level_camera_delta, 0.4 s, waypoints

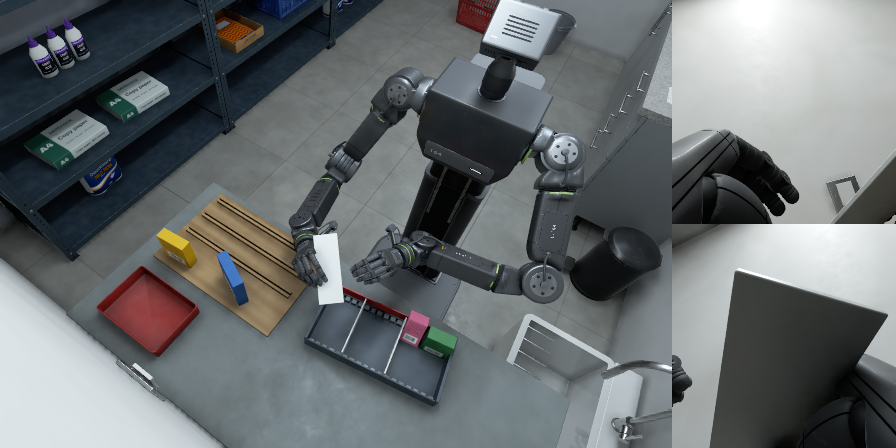R 24 873 432, 47 16 -87, -40 -84 -37, 0, tips 9 30 104, 18 41 104, 3 45 106, -11 43 103, -23 40 92. L 100 856 449, -89 28 -37, 12 91 41, 22, tips 13 -22 105, 18 -57 106, 3 -57 106, -10 -57 102, -23 -59 92. Base. Camera 1121, 5 83 56, 100 -6 0

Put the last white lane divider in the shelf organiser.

R500500500500500500499t501509498i499498500m500496498r500499500l500500500 L453509499491500499498t500499500i500502500m500501500r500502500l500502500
